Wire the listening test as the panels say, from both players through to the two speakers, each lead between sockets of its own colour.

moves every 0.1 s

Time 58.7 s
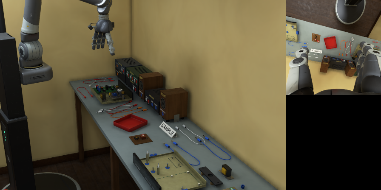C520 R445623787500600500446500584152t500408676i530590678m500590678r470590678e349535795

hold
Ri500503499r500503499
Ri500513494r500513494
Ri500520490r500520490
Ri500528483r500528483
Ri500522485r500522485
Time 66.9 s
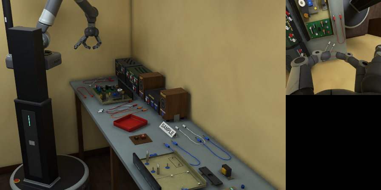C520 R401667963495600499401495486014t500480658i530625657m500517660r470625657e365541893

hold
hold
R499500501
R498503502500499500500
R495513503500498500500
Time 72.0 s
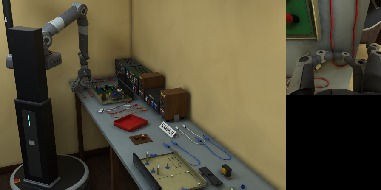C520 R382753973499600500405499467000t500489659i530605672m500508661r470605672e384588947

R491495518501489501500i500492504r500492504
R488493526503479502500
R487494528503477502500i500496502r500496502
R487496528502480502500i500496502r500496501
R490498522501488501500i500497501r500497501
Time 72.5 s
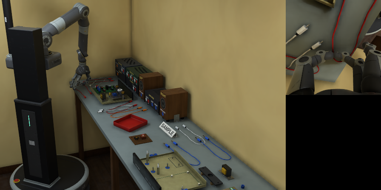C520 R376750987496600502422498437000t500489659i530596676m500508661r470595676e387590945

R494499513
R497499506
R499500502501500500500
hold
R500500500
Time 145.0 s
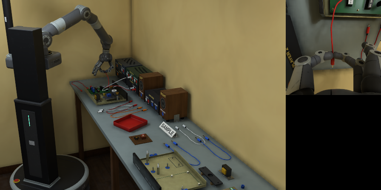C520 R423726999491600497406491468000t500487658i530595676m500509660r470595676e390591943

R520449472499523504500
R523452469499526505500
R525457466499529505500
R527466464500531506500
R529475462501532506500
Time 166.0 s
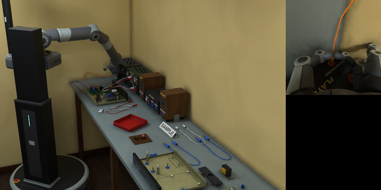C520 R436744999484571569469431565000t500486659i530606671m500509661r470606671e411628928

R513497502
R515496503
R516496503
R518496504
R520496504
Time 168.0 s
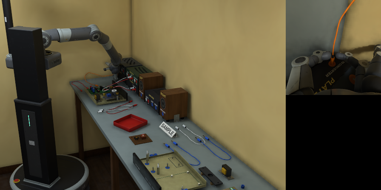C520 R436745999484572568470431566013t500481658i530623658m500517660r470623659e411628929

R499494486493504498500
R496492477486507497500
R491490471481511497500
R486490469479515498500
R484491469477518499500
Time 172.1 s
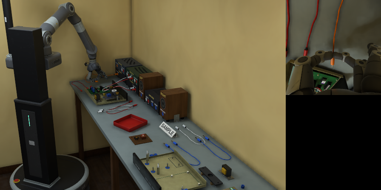C520 R400746996505600505566493575000t500487658i530607670m500509660r470608669e357591964

Rt500507496i500493504r500492504
Ri500493504m500489493r500493504
R501499500r500493504
R502497502500498500500i500495502r500494503
R505494505500496500500
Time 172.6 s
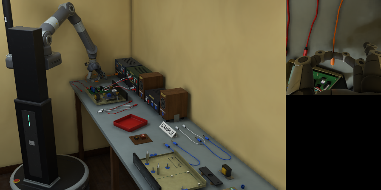C520 R401746996505600505565493575000t500488658i530599674m500509660r470598675e357591964

R513487512501491499500i500496502
R521481520503484498500
R528477529506476497500
R532477534509471496500
R531480533512472495500
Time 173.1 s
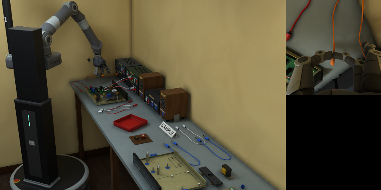C520 R413736999506599515534484593000t500488658i530595676m500509660r470595676e366588958

R526484529514474495500
R522487526516477497500e552501463
R520489524518480499500e554508459
R518491521519482500500e554516457
R517493520520484500500e553524454
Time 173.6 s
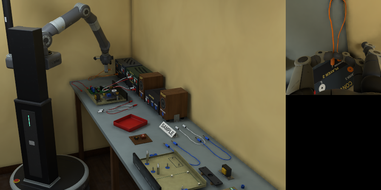C520 R424729999498590544493456589000t500488658i530595676m500509660r470595676e392590940

R516494521522485502500e552536453
R514495521524486504500e548547454
R513497522524487506500e541558457
R509500522524488507500e530565468
R505504518520491506500e517558482
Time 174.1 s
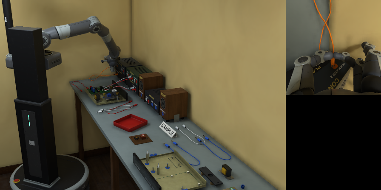C520 R431726999477564573477423560000t500488658i530595676m500509660r470595676e414615920

R499505512511496504500e507535491
R496503506
R497501502
hold
hold
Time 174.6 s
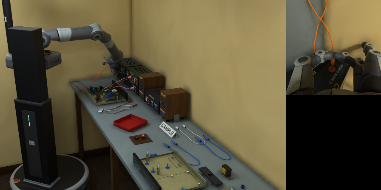C520 R431727999472556578477417551000t500488658i530595676m500509660r470595676e416625918

hold
R500500501t500506497i500499500m500491495r500499500
R502501502501501500500t500505498m500492496
R504501503t500504498m500494497
R504501502
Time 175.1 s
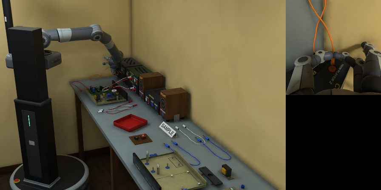C520 R432727999473555579478417551000t500488658i530594677m500509660r470594676e416626919

R503501502t500503498i500501499m500495497r500501500
R503501503i500503499r500503499
R503500502i500504498r500504499
R502499500500501499500i500505498r500504498
R504497497500502498500i500505498m500496497r500504498
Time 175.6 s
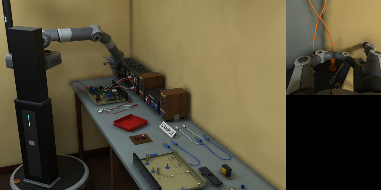C520 R433728999474555579478417551000t500488658i530598675m500509660r470598675e415627920

R504495496i500504498r500504498
R504495496501501499500i500503498r500504498
R504496496501501498500i500503498
R505497496501502498500m500495498r500502499
R506497498501502498500r500502499
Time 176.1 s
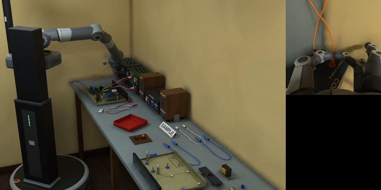C520 R434726999477555580477417550000t500487658i530603672m500510660r470603672e417625916

R506498500501502498500
R507498502
R508498502
R509499501
R511498501
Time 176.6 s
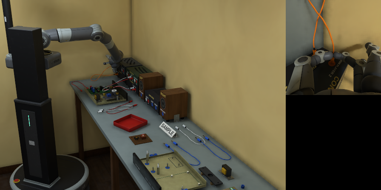C520 R435726999479555581477417550000t500487658i530603672m500509660r470604672e417625915

R513498502t500503498i500502499r500501499
R514498502
R516497502
R514498503
R517498503
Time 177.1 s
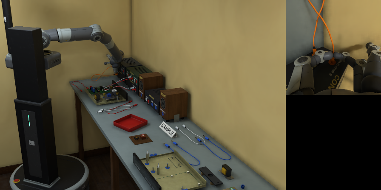C520 R437726999478555581477417550000t500487658i530605671m500509660r470605671e416626917

R519497504
R521497504
R502502501500500500500
hold
hold
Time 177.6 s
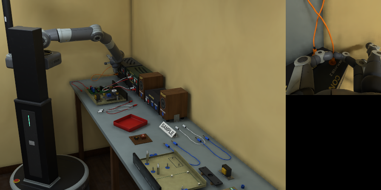C520 R437726999477555581478416550000t500487658i530605671m500509660r470605671e417626917

hold
R503501501
hold
R502501502
R500501501t500501499i500504498m500498498r500504498
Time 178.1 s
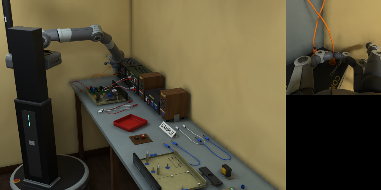C520 R437726999478555581477417550000t500487658i530605671m500509660r470605671e416626917

R498500500t500497500i500512492m500503499r500512492
R497501499t500494500i500516489m500507500r500518487
Rt500498500i500515488m500503500
R499498496499500500500t500491500m500510500r500510492
R501494491498501500500t500488501m500512500
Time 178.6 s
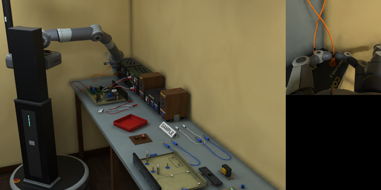C520 R436726999478555580477417551009t500483658i530622659m500515660r470623658e417625916

R503488480495504498500t500489501
R503482467491508497500t500493500
R502480452486511497500e497440475
R501482441483514497500e491436476
R500486437481516498500e481433486
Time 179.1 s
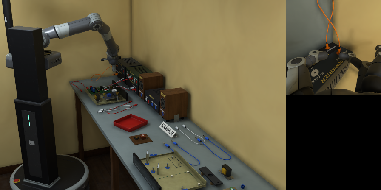C520 R438718999494571571484430569030t500472658i530624657m500526660r470625657e416600904

R498491436481518500500e470433504
R497495436481519501500e463438517
R497497436482520502500e458446526
R497499435483521504500e456455531
R497502435484523505500e458465533
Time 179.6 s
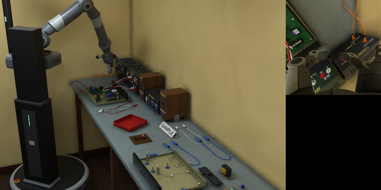C520 R437716983512589543515455588031t500472658i530624657m500526660r470625657e399570909

R496504435486523505500e462475531
R495505436487523506500e468483529
R495507435489524507500e476490525
R495509435491525507500
R494511435492525506500
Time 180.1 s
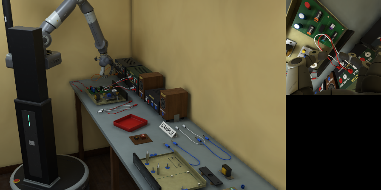C520 R434719947515597517558477578031t500472658i530624657m500526660r470625657e386562918

R494512435493525506500
R493514435495525506500
R493515434496525506500
R493515434497525505500
R492515435498524504500e520509476
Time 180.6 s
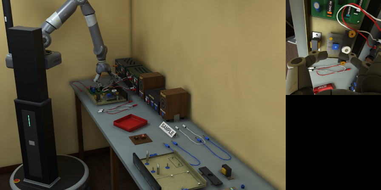C520 R431726910509600504590490543031t500472658i530624657m500526660r470625657e392564911

R491516435499524504500e522511468
R491517436499524504500
R491519435499523503500
R490519436500522502500
R490519441500520501500
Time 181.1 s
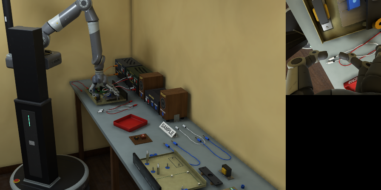C520 R426736875503600500600497500031t500472658i530624657m500526660r470625657e404571887

R490518447500518501500
R492515459500515501500
R493512470500512500500
R495508481500508500500
R497504490500504500500
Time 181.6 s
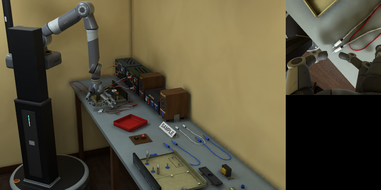C520 R421744854502600500596498474031t500472658i530624657m500526660r470625657e407577865

R500501497
hold
R500500500
hold
hold
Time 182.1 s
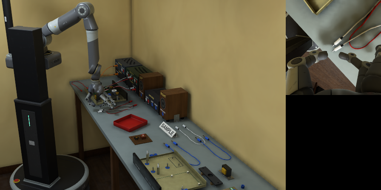C520 R421744853502600500596498473031t500472658i530624657m500526660r470625657e407578863

R502501500500501500500
R504503499499501499500
R507508498499501498500
R509514497499502497500
R509518497499503497500
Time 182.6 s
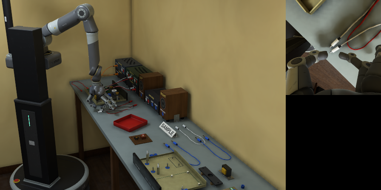C520 R424748852504600498595495471031t500472658i530624657m500526660r470625657e408581855

R508518498t500504500m500498500e497520462
R505514500500501499500t500507500m500495500e498517474
R503509500t500506500e499511484
R501505500500500499500m500495500e500506493
Rm500495500e499502495
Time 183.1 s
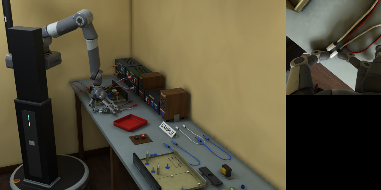C520 R426754852506600498595493469020t500478657i530624657m500522660r470625657e407588845

Rt500498500i500499501m500497498r500499501
Rt500501500i500497503m500493497r500493506
Rt500505498i500494505m500489494
Ri500492506m500490496r500492506
Rt500506498i500492506m500493497r500492506
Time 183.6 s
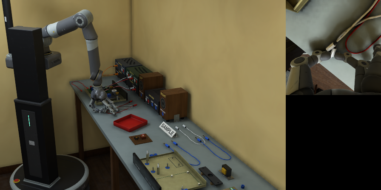C520 R426755852506600498595493469008t500481656i530619661m500512656r470618662e407589844

Rt500505499i500492506m500496500r500492506
R500499500t500503500i500492505m500500502r500492505
R500498500t500501501i500492505r500492505
R500497500t500502500i500492505m500498500r500492505
R500495500t500502500i500494504r500492505
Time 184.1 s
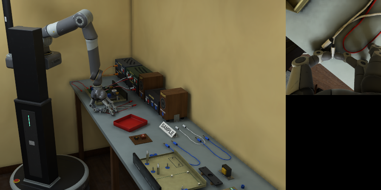C520 R427754852507600498595493469005t500483656i530608669m500512658r470606670e407588844

R499493500i500494504m500497500r500492504
R499491500i500494504m500497499
R499492500t500503500i500494504m500496499
R500494500
R500497500t500503499i500497501
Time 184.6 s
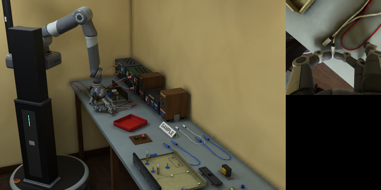C520 R426750852507600498595493469004t500484658i530599675m500511659r470598675e406584848

R500499500t500504498m500495498
hold
hold
R501497499
R502495496500502500500
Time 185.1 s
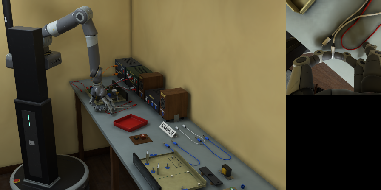C520 R427750851506600498595493469004t500484658i530597675m500512660r470598675e407583850

R504492492500507501500
R507490487500512501500e512495554
R513496483500517500500r500499501e512505545
R512510476500521501500t500504498i500499501m500493497r500498501e517522533
R512518476500519501500t500505497i500498501m500492496e516526517
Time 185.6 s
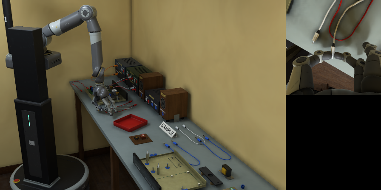C520 R431749843504600497584495445004t500484658i530597675m500512660r470597675e413585870

R510517483500512500500t500506497m500491495r500498501e511523504
R506512489500506500500t500507496i500498501m500490494
R503507494t500506497m500491495r500498501
R501505497i500498501m500492495
Rm500491495
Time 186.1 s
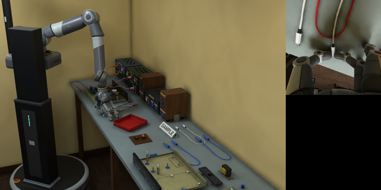C520 R435753838505600496576493436004t500484658i530596676m500511660r470596676e416592871

R499504499501500501500t500507496m500489494
R498504499
Rt500508496m500488494
R500500500500500500500
hold
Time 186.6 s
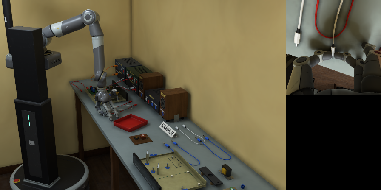C520 R435753837506600494576492436004t500484658i530595676m500511660r470595676e415591868

hold
R499501501
hold
hold
R500500500500500500500
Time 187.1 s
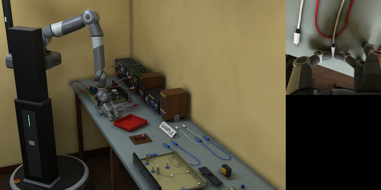C520 R435754837506600495576492436004t500484658i530595676m500511660r470595676e415591869

hold
hold
hold
Rt500506497m500491495
Rt500502499m500497498
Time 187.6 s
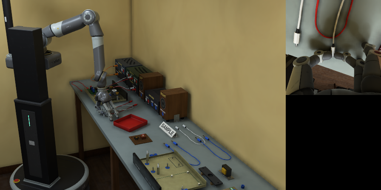C520 R435753837506600495576492436004t500484658i530595676m500511660r470595676e415591868

Rt500499500m500501500
Rt500498500m500502500
Rt500496500m500504500
Rt500495500m500505500
Rt500488500i500515492m500513500r500516492
